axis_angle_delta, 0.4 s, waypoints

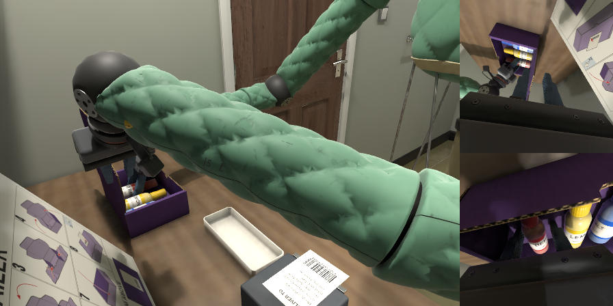R 827 -397 22, 40 9 -91, -23 97 0, 48. L 838 -134 211, 12 -56 -82, 97 25 -2, 26. Base. Camera 804 374 451, -31 -85 -42, -93 36 -6

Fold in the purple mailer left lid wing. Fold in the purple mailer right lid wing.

right position: 0.0 -0.1 3.0; rotation: -0.09 0.26 0.96 4.7
left position: 0.1 0.0 0.0; rotation: -1.00 -0.09 -0.01 0.1
base: 0.0 0.0 0.0
